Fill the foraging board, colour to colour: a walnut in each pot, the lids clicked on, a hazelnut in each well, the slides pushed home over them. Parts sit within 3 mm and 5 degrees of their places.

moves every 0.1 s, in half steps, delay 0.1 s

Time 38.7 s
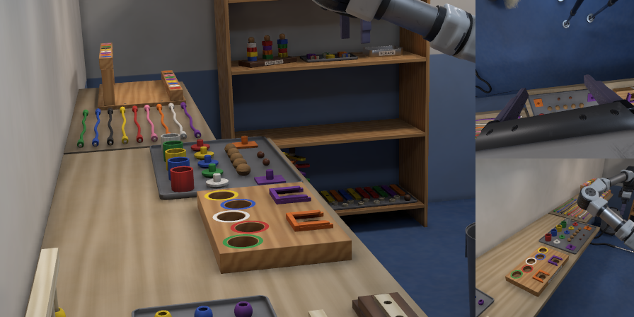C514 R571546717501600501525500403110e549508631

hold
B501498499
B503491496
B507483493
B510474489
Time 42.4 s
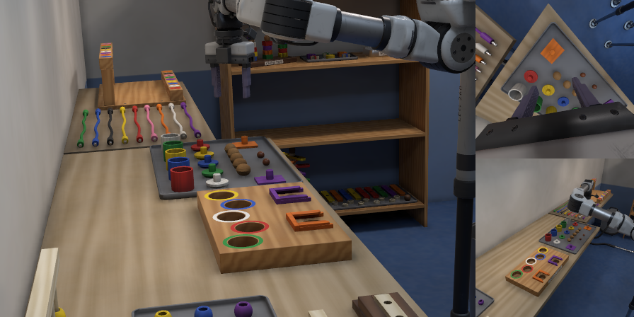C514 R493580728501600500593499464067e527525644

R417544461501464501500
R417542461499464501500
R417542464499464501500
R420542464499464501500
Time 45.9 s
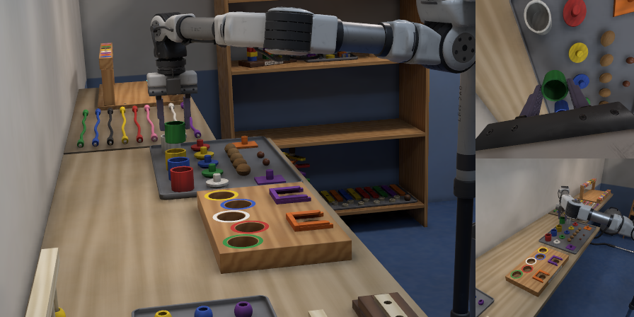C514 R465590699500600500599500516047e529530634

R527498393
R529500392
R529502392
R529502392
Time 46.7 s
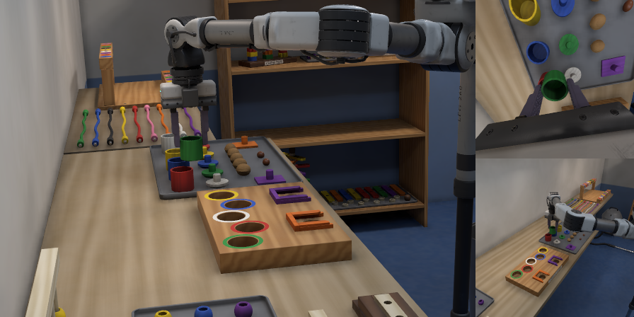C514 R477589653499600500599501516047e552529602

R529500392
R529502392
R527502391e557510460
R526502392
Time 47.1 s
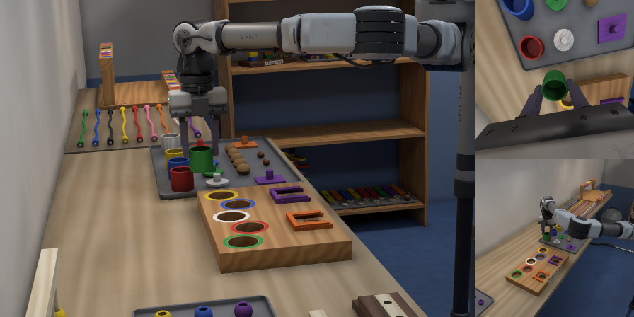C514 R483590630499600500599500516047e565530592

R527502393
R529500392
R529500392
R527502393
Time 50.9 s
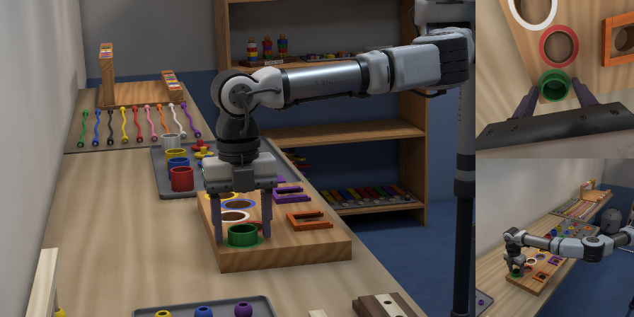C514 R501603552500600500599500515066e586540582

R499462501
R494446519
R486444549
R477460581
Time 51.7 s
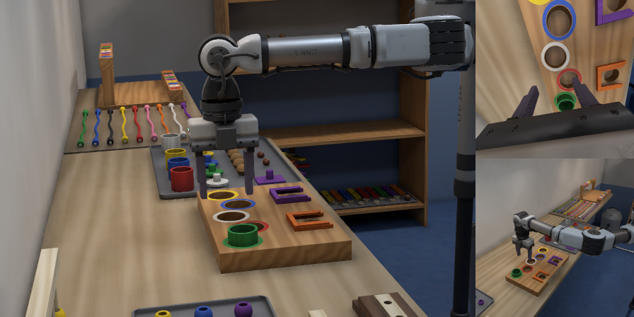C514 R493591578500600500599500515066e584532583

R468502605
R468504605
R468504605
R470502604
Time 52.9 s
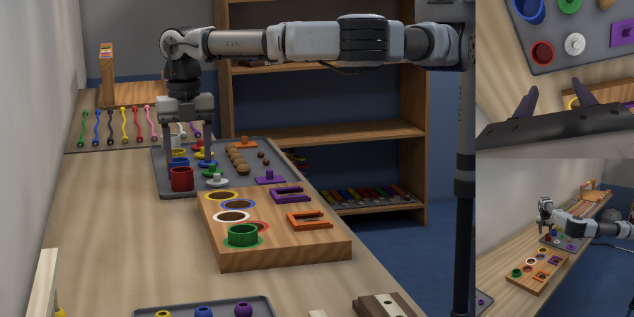C514 R474593644500600500599500515066e553532600

R483524562
R491522535
R497512513
hold
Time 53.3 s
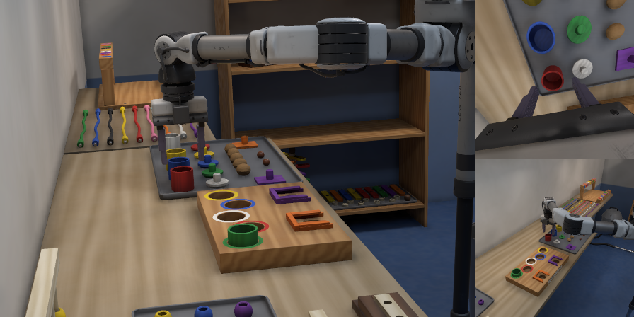C514 R471597653500600500599500515066e548534605

hold
hold
R497520500
R493538502
R494540500
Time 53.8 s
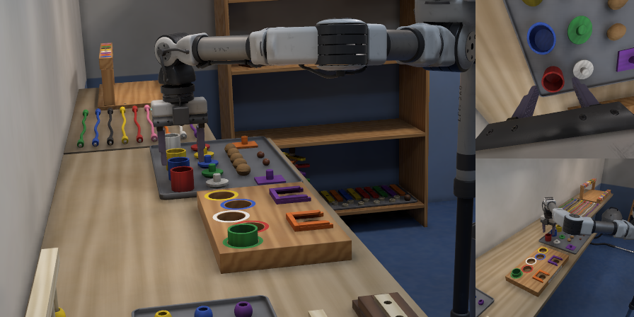C514 R471600653500600500599500515066e547536605

R497526500499500501500
R500512500
hold
hold
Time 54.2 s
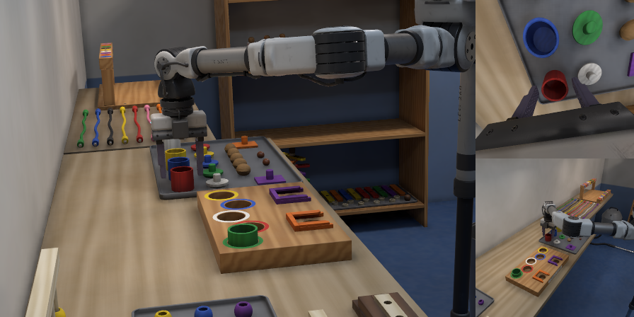C514 R470604653500600500599501515066e547538605

R500502500500500500471
hold
hold
hold
hold
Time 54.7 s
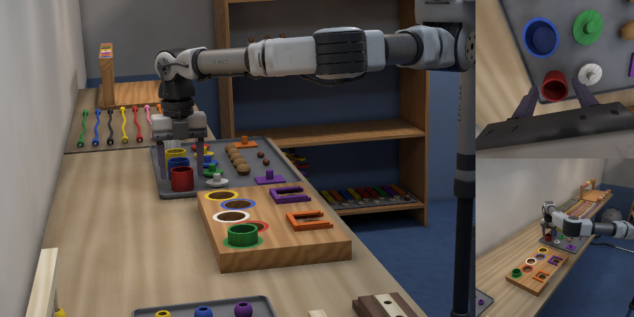C514 R470605653499600500599501515055e547538605

hold
R501494499
R501474499
R504454493
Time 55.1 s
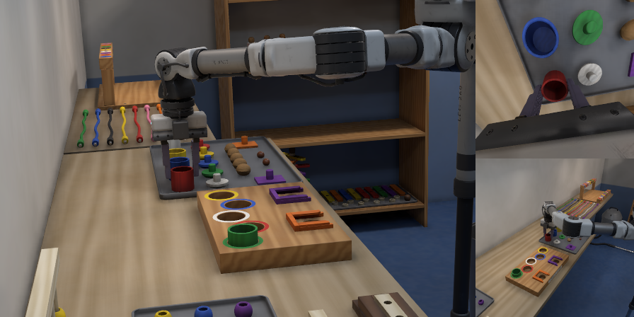C514 R470604653500600500599500515047e547537605

R512442468
R523442438
R533458417501500499500
R537474407
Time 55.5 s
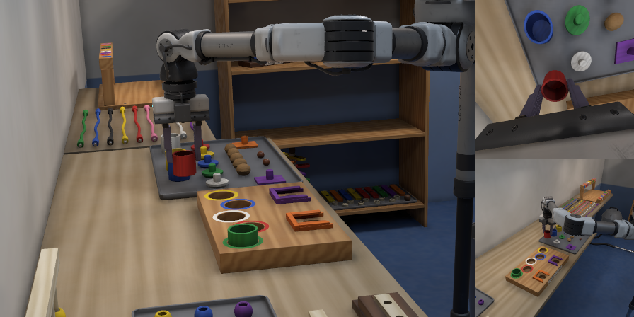C514 R474592644499600500599501515047e555531599

R538486406
R538490406
R538496403
R539500401
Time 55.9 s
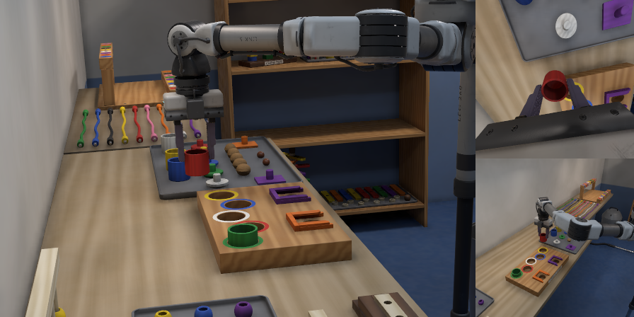C514 R482589624500600500599500515047e568530590

R538500403
R538500403
R539500404
R539502404
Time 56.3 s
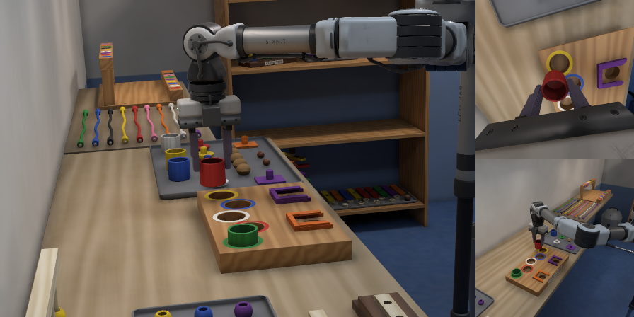C514 R490589603499600500599501515047e580530585

R538500403
R538500403
R538500406
R537502413
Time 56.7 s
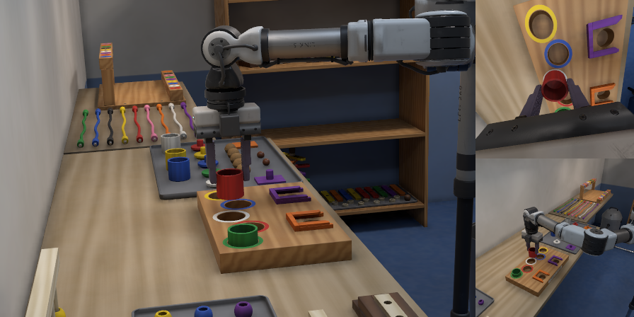C514 R498589582499600500599501515047e590531582

R528504429
R521506449
R510504474
R504502490
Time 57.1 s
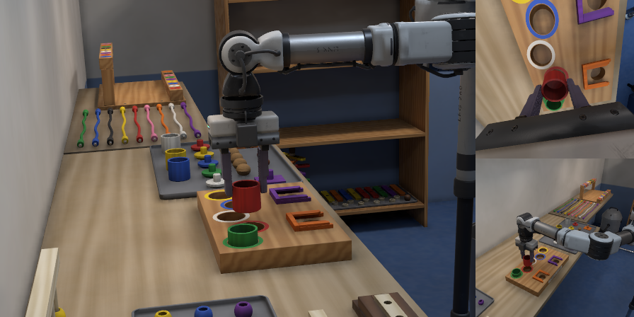C514 R503590569499600500599501515047e594532581

hold
hold
R499516501
R499532501501500499500
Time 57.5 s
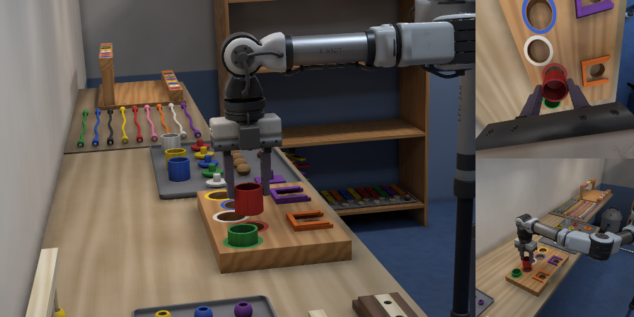C514 R504591568499600500599501515047e594533580

R499536501
R500532500
R500528500
R500526500
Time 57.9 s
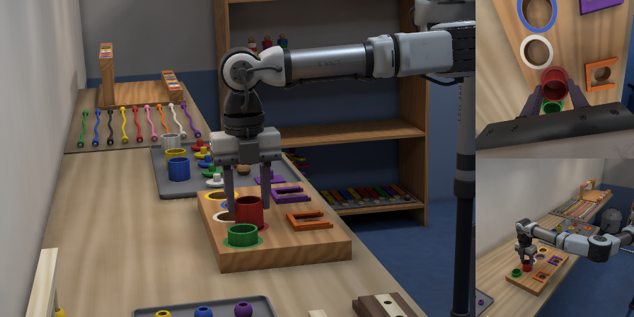C514 R503598568500600500599500515047e593536580

R500524500
R501518501
R500510500
hold
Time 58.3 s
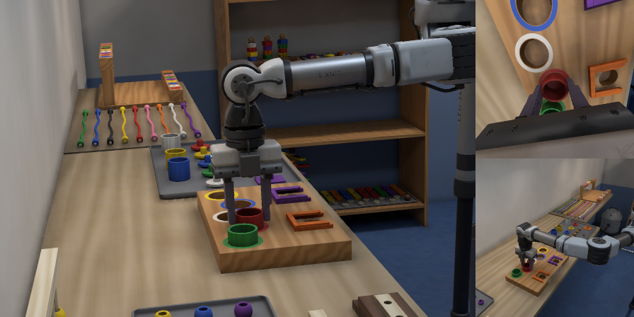C514 R503602569500600500599500515047e593538580

hold
hold
R500500500500500500519
hold
hold
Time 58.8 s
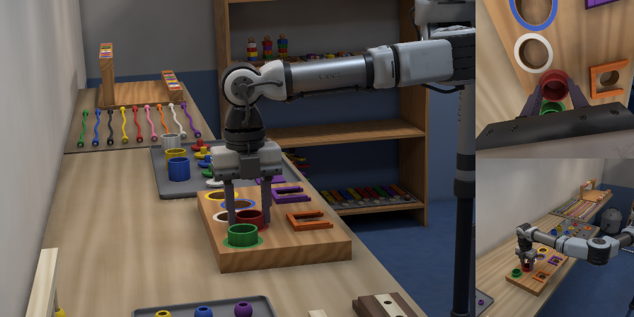C514 R503602569500600500599500515052e593538580

hold
hold
hold
R500484500
R500460503
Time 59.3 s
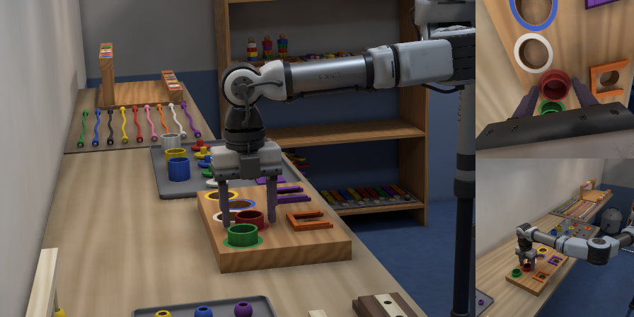C514 R503602569500600501599500515066e593538580

R494444522e497476503
R484448558e490478505
R474464589e481482507
R470484604
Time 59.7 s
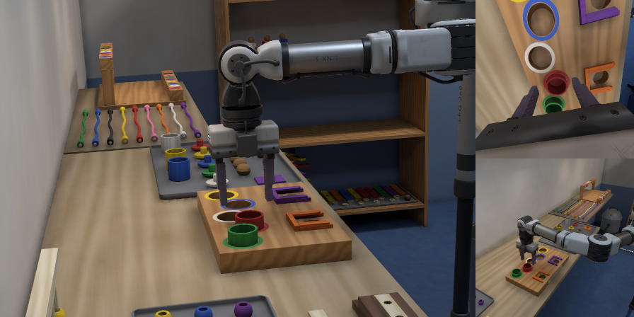C514 R501592576500600500599500515066e591533581

R468498608
R470502610
R470502610500500500500
R470500610
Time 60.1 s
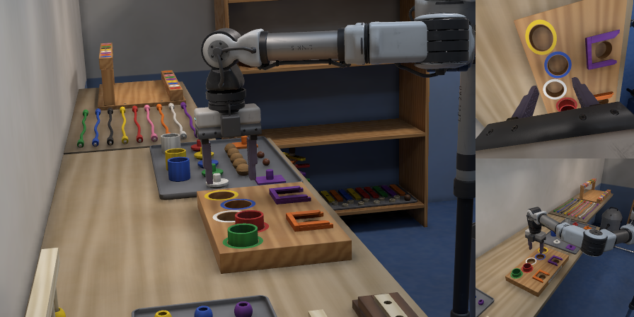C514 R495591599500600500599500515066e583531584

R469502611
R469502611
R470502610
R468502608
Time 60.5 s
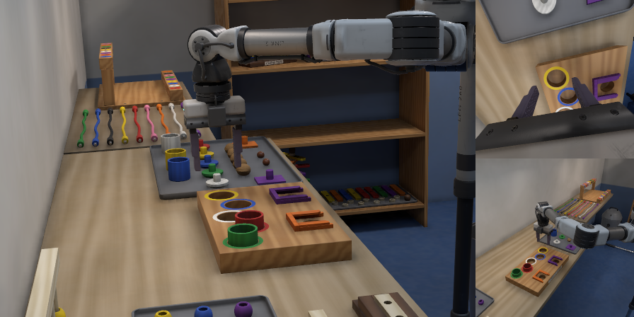C514 R488591623501600500599499515066e570530589

R467502610
R469502611
R470500610
R470500610
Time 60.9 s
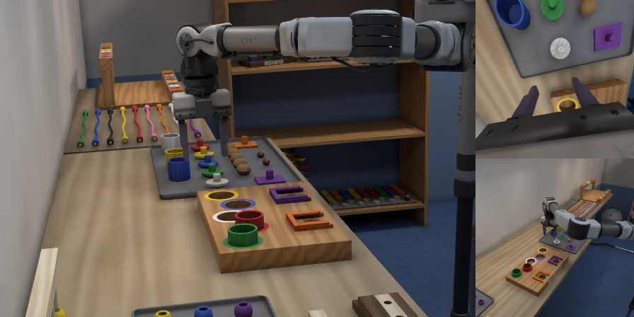C514 R482592646501600500599499515066e556530598

R468500608
R470502610500500503500
R470502610
R470502610
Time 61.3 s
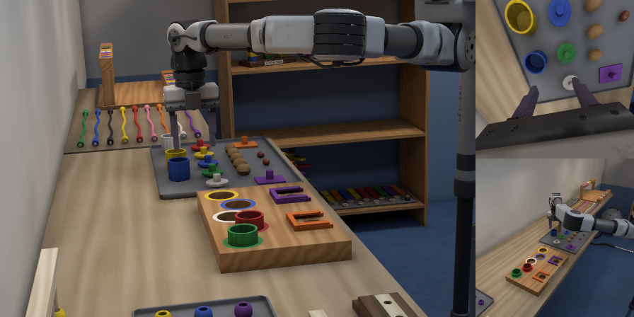C514 R476592670500600500599500515066e542530612

R467502610
R469502611
R470500610
R470500610
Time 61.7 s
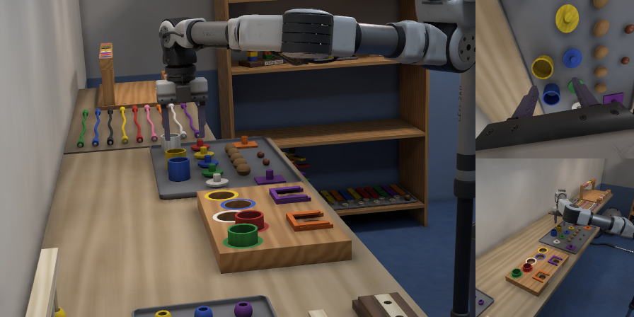C514 R469592693500600500599500515066e530531630

R470500610
R470502610
R470502607
R471504605
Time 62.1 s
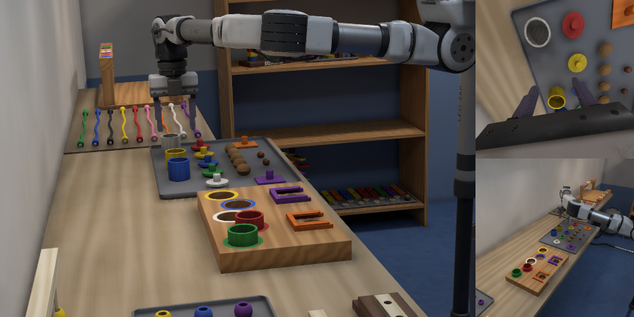C514 R463593716501600500599499515066e523533653

R474512589
R481522563
R488522535
R495512514
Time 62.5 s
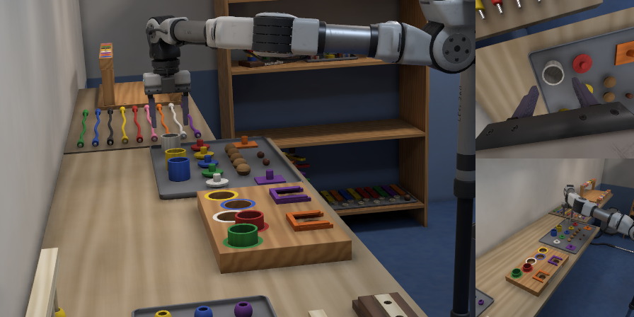C514 R458596733501600500599499515066e521536669

hold
hold
hold
hold
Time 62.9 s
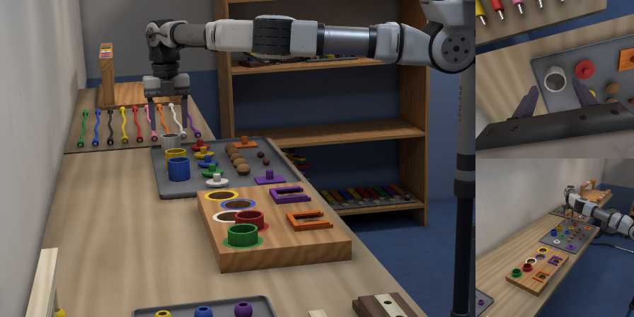C514 R458597734500600500599500515066e521536670

R500520500
R501538499
R501542499
R500530500
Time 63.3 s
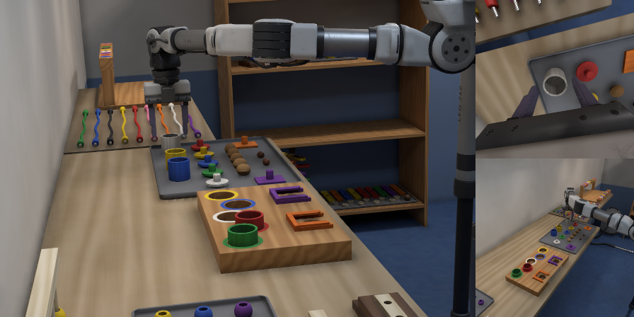C514 R458603734500600500599500515066e521539669

R500514500
hold
hold
hold
R500500500500500500471
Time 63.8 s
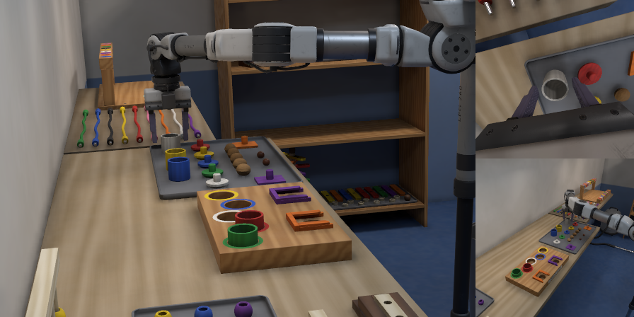C514 R458604734500600500599500515066e521540669

hold
hold
hold
hold
hold
